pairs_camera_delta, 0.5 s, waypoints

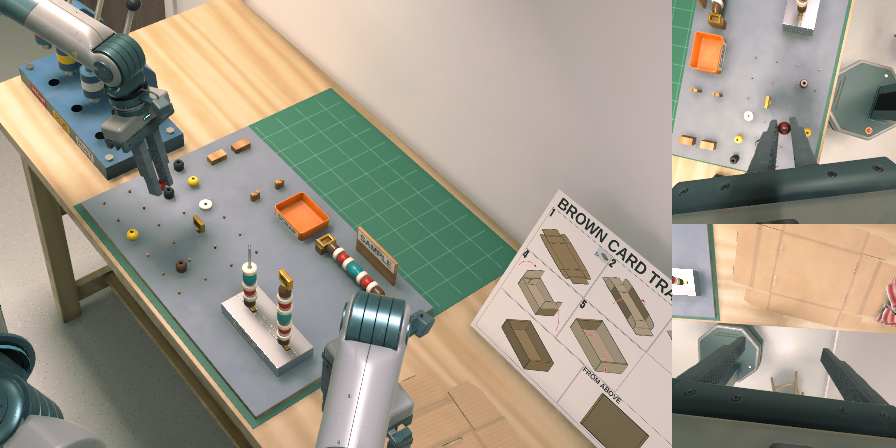R 31 291 1376, -6 68 73, 54 64 -55, 128. L -316 -73 1865, 16 76 63, -53 61 -59, 20. Base. Camera 1480, 5 -67 -74

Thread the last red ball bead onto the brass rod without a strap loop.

R: position x=+0 y=+0 z=+0 rotation rx=+0.1 ry=+0.0 rz=+0.0 | L: position x=+88 y=+41 z=-100 rotation rx=-0.2 ry=+0.3 rz=-0.2 grip=-20 | base forward=+0 left=+0 turn_left=+0.0
